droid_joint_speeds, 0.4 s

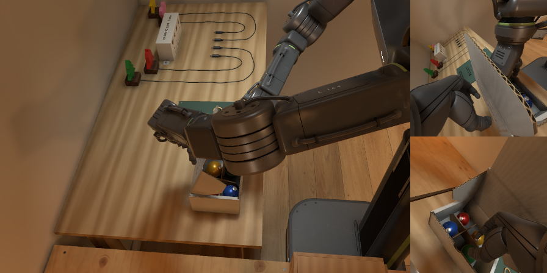R joints 33 13 -75 90 9 -72 64, 423 51 117, -13 0 -99, 97 21 -13, 11, tips 13 23 105, 13 55 106, 5 37 62, -8 34 55, -18 33 50. L joints 84 22 -122 71 121 -43 -51, 517 88 187, -12 25 -96, -6 96 26, 25, tips 12 -13 104, 12 -66 105, 5 -37 62, -8 -34 56, -18 -33 50. Torso joints 933. Base. Camera 344 646 983, 15 -61 -78, -99 -12 -10

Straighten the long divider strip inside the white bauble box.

[-0.07, -0.16, 0.03, -0.21, -0.38, -0.07, 0.35, 0.93, -0.001, 0.005, -0.001, 0.002, -0.003, -0.001, 0.000, 0.000, 0.000, 0.000, 0.000, 0.000, 0.000, 0.000, 0.000, 0.00, 0.00, 0.00, 0.00, 0.00, 0.00, 0.00, 0.69, 0.000, 0.000, 0.000, 0.000, 0.000, 0.000, 0.000, 0.000, 0.000, 0.000, 0.000, 0.000, 0.000, 0.000, 0.000, 0.000, 0.000, 0.000, 0.000]
